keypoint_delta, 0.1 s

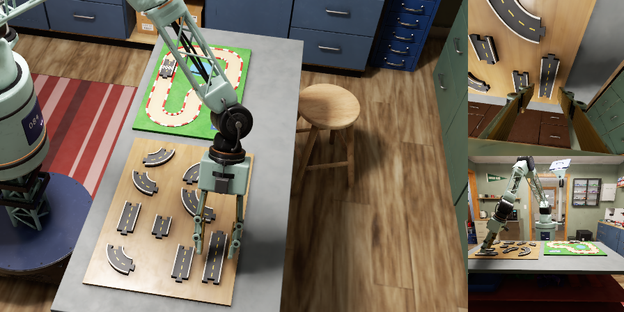R 18 1195 769, -7 87 -49, 99 0 -14, 66. Camera 1262, 4 74 67, 100 -5 0

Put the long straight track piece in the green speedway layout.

R500502500500500500500500500
